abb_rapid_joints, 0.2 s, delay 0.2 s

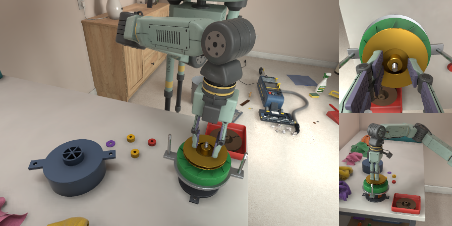R joints 29 113 -82 85 -67 99 -118, 737 162 141, 0 0 -100, -3 -100 0, 39. Torso joints 513. Base. Camera 1104 176 489, -77 -23 -59, -32 95 4
MoveAbsJ [28.7,113.3,-82.4,85.1,-67.1,98.7,-118.3], vmax, fine, tool0;
g_MoveTo 39.5;
Set_torso [513.0];
Set_base [0.0,0.0,0.0];

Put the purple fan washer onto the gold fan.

MoveAbsJ [28.4,115.0,-81.0,82.8,-65.9,101.0,-119.4], vmax, fine, tool0;
g_MoveTo 45.5;
Set_base [0.1,0.0,0.0];
